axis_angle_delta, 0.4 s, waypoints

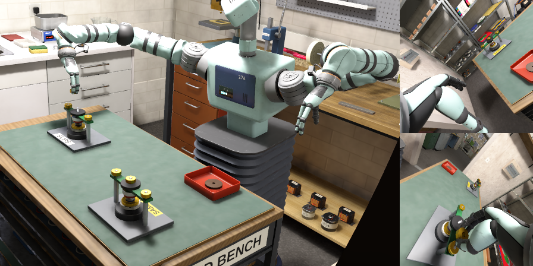R 536 -404 182, 0 0 -100, 47 88 0, 20, tips 12 24 104, 20 56 105, 6 57 105. L 397 459 282, 0 0 -100, -100 0 0, 81, tips 13 10 103, 18 -89 104, 3 -90 105. Camera 1547 996 767, -72 -57 -40, -64 76 7

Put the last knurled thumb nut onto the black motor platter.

right position: 2.0 4.2 0.0; rotation: 0.00 0.01 1.00 16.7; gripper: 0.6; thumb: 0.0 1.2 -0.3; index: -0.1 -0.5 -0.1; middle: 0.0 -0.7 -0.2
left position: 0.0 0.0 0.0
